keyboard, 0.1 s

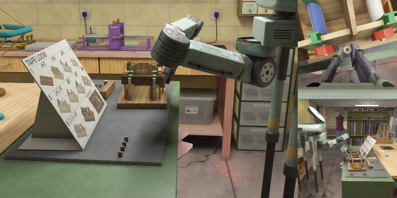R 64 354 1427, -42 90 12, 29 1 96, 19. Base. Camera 1306, 0 29 96, 100 0 0

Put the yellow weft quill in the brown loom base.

> f5 x8
